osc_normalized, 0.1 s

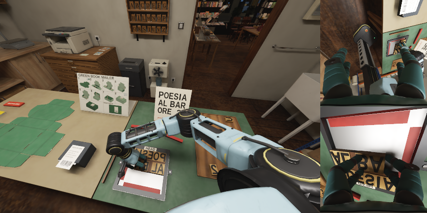R 347 -10 39, -17 -24 -96, 54 79 -29, 49, tips 19 -32 131, 19 33 131, -19 33 131, -19 -32 131. L 245 434 349, 0 -39 -92, 72 -64 27, 112, tips 19 66 131, 19 -66 131, -19 -66 131, -19 66 131. Base. Camera 127 -32 653, 65 -30 -70, -42 -91 0

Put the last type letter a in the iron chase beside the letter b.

[0.003, 0.004, 0.049, 0.057, -0.041, 0.000, 0.13, 0.000, 0.000, 0.000, 0.000, 0.000, 0.000, 0.000, 0.000, 0.000, 0.000, 0.000, 0.000, 0.000, 0.000, 0.000, 0.000, 0.000, 0.000, -1.00, 0.000, 0.000, 0.000, 0.000, 0.000, 0.000, 0.000, 0.000, 0.000, 0.000, 0.000, 0.000, 0.000, 0.000, 0.000]
